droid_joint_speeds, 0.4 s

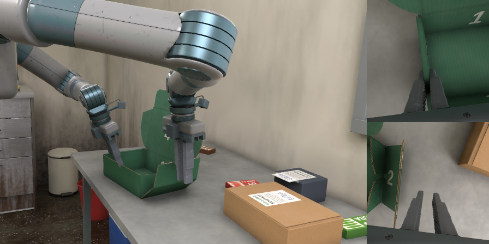R joints 79 57 -101 121 -112 73 -115, 508 -292 99, 9 1 -100, 6 -100 0, 20. L joints 58 29 -95 126 34 -95 101, 479 86 40, 37 2 -93, 7 -100 0, 9. Torso joints 791. Base. Camera -39 -1078 434, 55 81 -19, 83 -56 4

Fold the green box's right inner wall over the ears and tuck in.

[-0.11, -0.25, 0.00, -0.02, -0.14, 0.02, 0.26, 0.84, 0.00, 0.00, 0.00, 0.00, 0.00, 0.00, 0.00, 0.95, 0.000, 0.000, 0.000, 0.000]
